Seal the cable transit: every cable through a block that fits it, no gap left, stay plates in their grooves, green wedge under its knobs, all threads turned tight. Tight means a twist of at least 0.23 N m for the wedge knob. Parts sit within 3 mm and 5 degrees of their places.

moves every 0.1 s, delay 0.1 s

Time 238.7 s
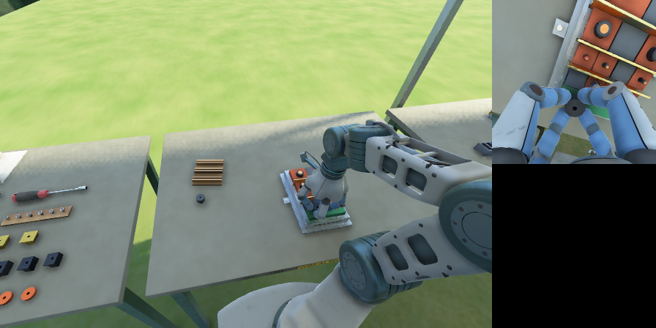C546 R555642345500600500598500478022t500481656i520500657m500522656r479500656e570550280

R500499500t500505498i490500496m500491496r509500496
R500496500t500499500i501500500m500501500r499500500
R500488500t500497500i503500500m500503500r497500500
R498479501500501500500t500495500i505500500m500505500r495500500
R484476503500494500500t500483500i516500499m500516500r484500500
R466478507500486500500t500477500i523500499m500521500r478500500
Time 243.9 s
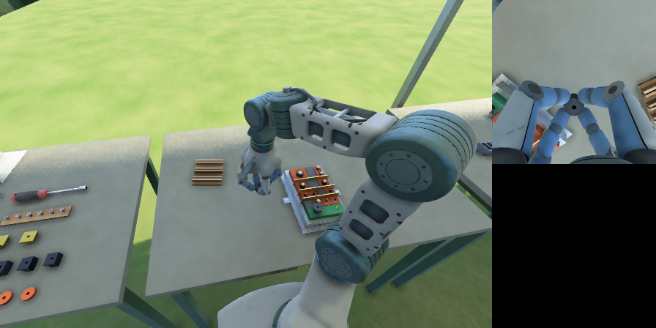C546 R517630356499600501465499594022t500480656i521500657m500521656r479500656e561549298

R565500492499472499500
R565500491499472499500
R565501491500472499500e517499472
R565501491500472499500
R564503491500472500500
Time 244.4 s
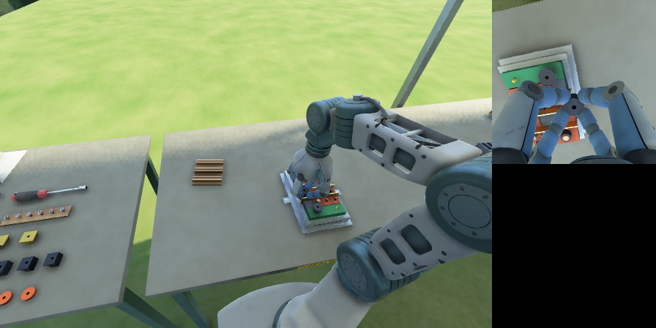C546 R551631351499600500424499565022t500480656i521500657m500521656r479500656e571549282

R554509493500475499500
R542513495500480499500
R524514497500488499500
R509512500500491499500
R501507501500476499500
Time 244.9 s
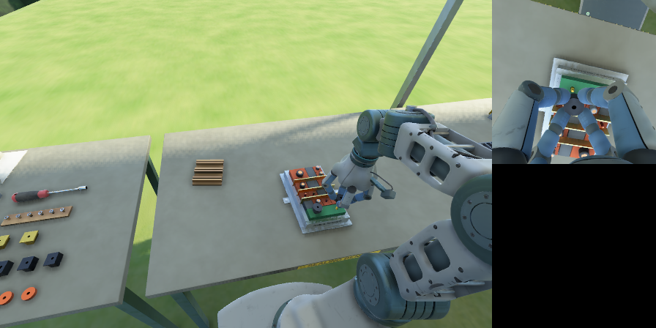C546 R572636348499600500406499534022t500480656i521500657m500521656r479500656e573549279

R499503500500457499500
R499500500501448500500
R499500500501446500500
R500500500500445500500
R500500500500445499500
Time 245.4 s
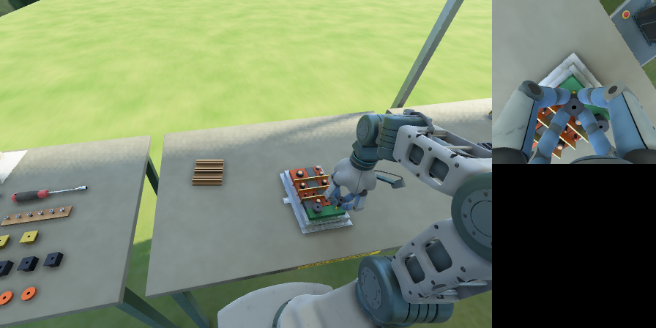C546 R572637348500600500410500456022t500480656i521500657m500521656r479500656e573549280

R500499500500445500500
R500499500500449500500
R500500500500468500500
R500501500501488500500
R500500500
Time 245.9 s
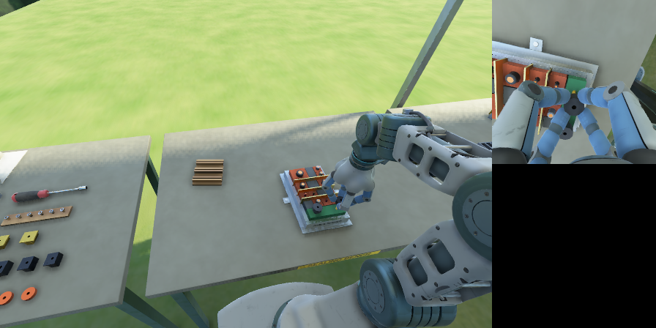C546 R572637348500600500467500406022t500480656i521500657m500521656r479500656e574549279

R500500500500500500500
hold
hold
R500500500500500500500
R500502500
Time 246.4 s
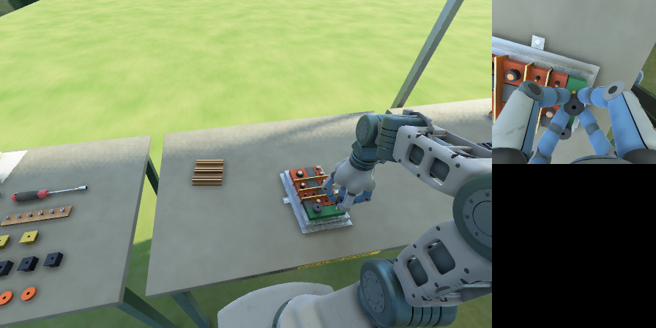C546 R572637348500600500468500405022t500480656i521500657m500521656r479500656e574549280

R500504501
R500505500
R500506500
R500506500
R500506500
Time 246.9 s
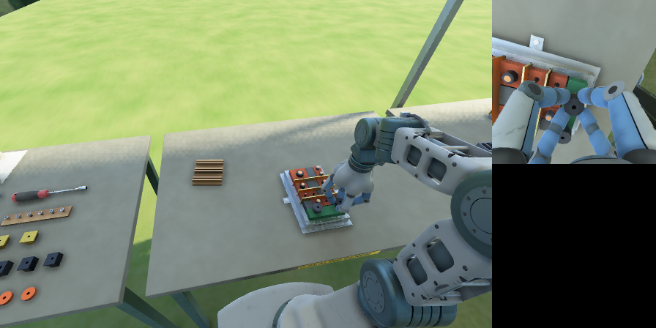C546 R572640348500600500468500405022t500480656i521500657m500521656r479500656e574549281

R500505500
R501504500
R500500500
hold
hold
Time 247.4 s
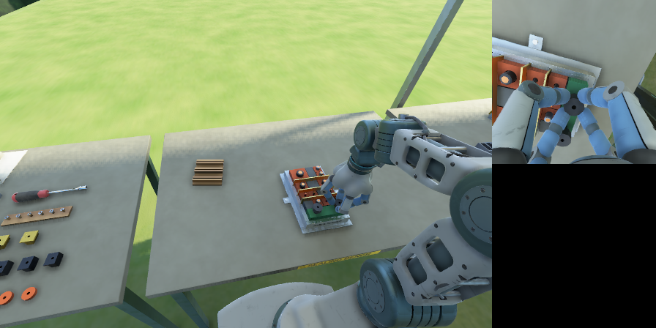C546 R572641348500600500468500405022t500480656i520500657m500521656r479500656e574549281

hold
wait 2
R501500501500522500500
R501500501500545500500
R501500501500556500500
R501500501500557500500
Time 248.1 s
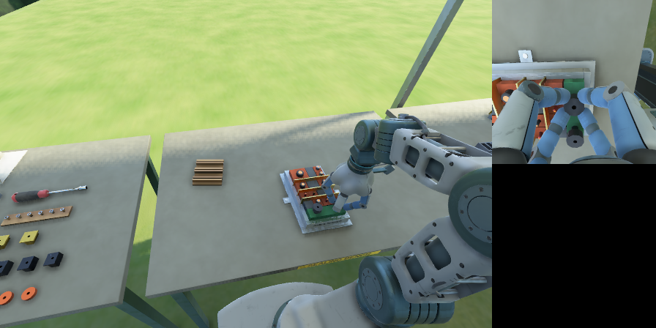C546 R572641348500600500426500433022t500480656i520500657m500521656r479500656e573549281

R501500501500557500500
R500500501500557500500
R501500501500557500500
R501500501500557500500
R501500501500557500500
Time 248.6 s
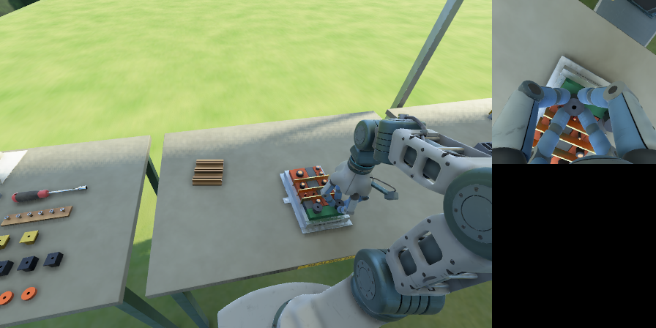C546 R572641348500600500404500528022t500480656i521500657m500521656r479500656e571549281

R501500501500557500500t500508497i483499492m500484492r515499492e499500501
R501500501500557500500
R501500501500557500500
R501500501500557500500
R501500501500557500500
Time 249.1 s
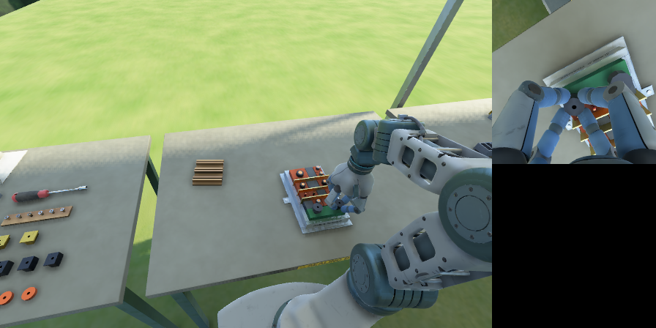C546 R572641348500600500474500597022t500479656i521500657m500521656r479500656e570549281

R501500501500557500500
R501500501500557500500e496501501
R501500501500557500500
R501500501500557500500
R501500501500558500500
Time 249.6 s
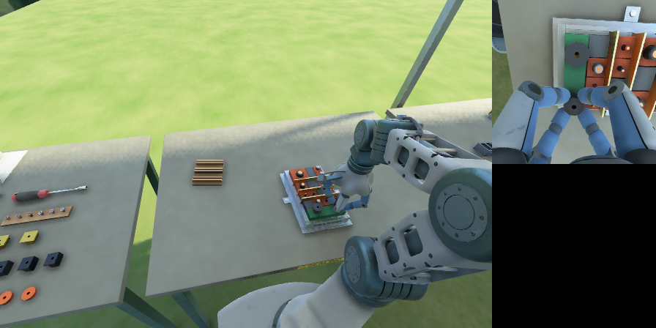C546 R572641348500600500569500573022t500479656i521500657m500521656r479500656e567549281

R501500501500558500500
R501500501500557500500e492501501
R501500501500557499500
R501500501500557499500t500509496i484499492r515499493
R501500501500557500500i484499492r515499493
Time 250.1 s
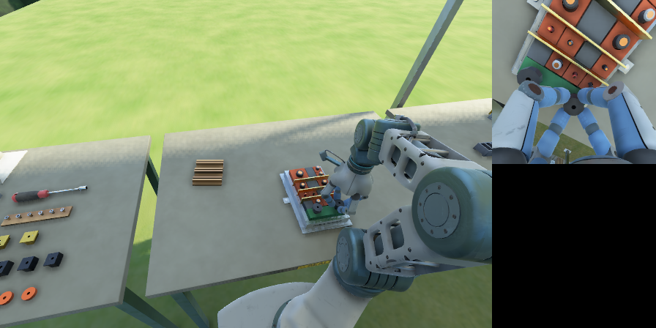C546 R572641348500600500598500478022t500479656i520500657m500521656r479500656e561550282

R501500500500557500500i484499492r516499493e488502501
R501500500500557500500i484499492r516499493
R501500500500557500500i484499492r516499492
R501500501500553500500i484499492r516499492
R500500501500534499500i484498492r516498492
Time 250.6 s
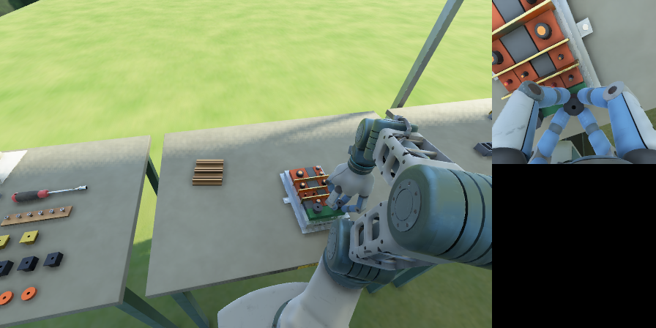C546 R573641348499600500534500406022t500479656i520500657m500521656r479500657e554551283

R500500501500513499500i484498492r516498492
Ri484498492r516498492
Ri484498492r516498492
Ri484498492r516498492
R501500501500496500500t500504498i492499496m500492496r508499496
R501500501500491500500t500499500i499500500m500499500r499500500e507499499
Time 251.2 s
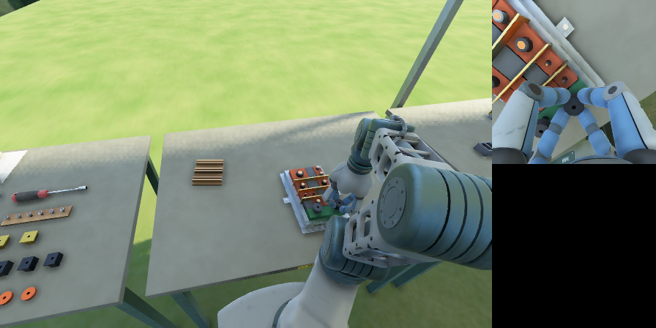C546 R572641348500600500523500403022t500479656i520500657m500521656r479500657e552551283

R501500500500478500500t500498500i502500500m500502500r498500500
R501500500500459500500t500496500i504500500m500504500r496500500
R500500500500446500500t500496500i504500500m500504500r497500500
R500500500500442500500
R500500500500442500500t500499500i502500500m500501500
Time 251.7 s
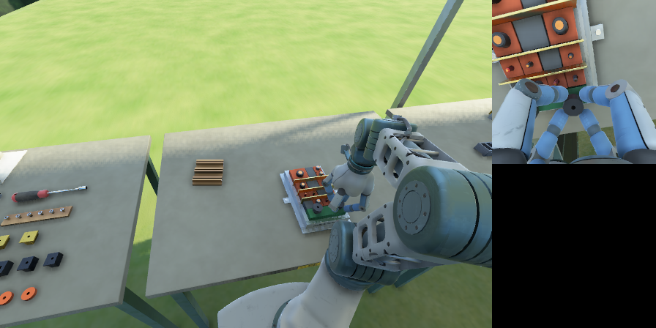C546 R573641348500600500583500444032t500474657i525500657m500526657r474500657e558551282

R500500500500442500500t500499500i503500500m500501500r499500500e516498499
R500500500500442501500t500498500i503500500m500502500r498500500
R500500500500443501500t500498500
R500500501500443500500t500498501
R500500500500442500500m500501501
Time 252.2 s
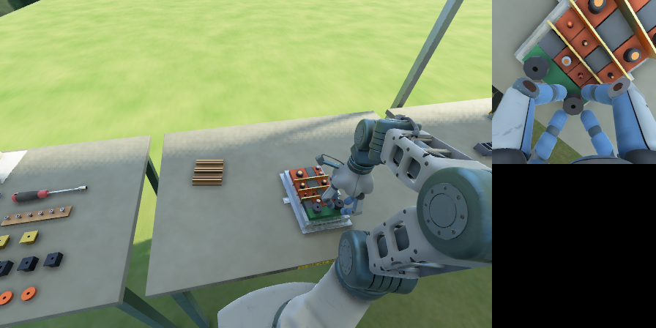C546 R573641348500600500590500543036t500472657i528500657m500528657r472500657e565550281

R500500500500442500500
R500500500500443500500
R500500500500443500500
R500500500500442500500
R500500500500442500500
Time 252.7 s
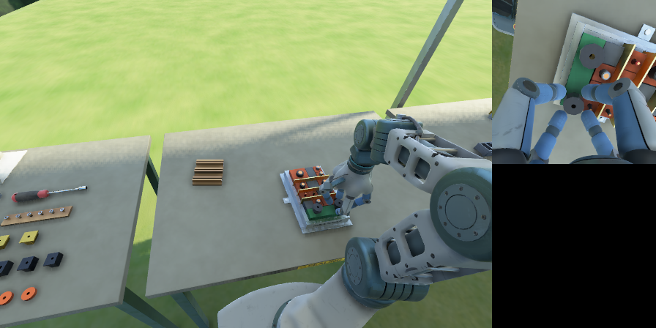C546 R572641348500600500508500600038t500471657i528500657m500528658r472500657e568549281

R500500500500443500500
R500500500500443500500
R500500500500442500500
R500500500500442500500
R500500500500442500500
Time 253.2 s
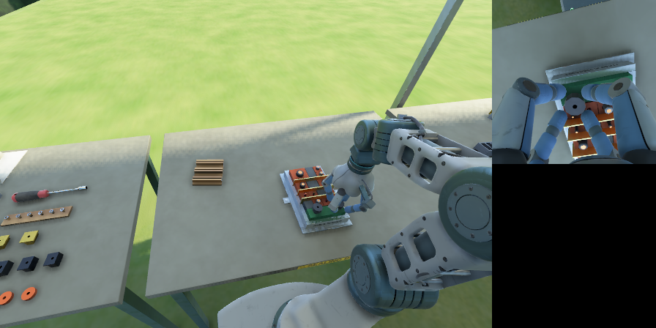C546 R572641348500600500417500556038t500471657i528500657m500528658r472500657e571549281

R500500500500443500500
R500500500500442500500
R500500500500442500500
R500500500500442500500
R500500500500443500500
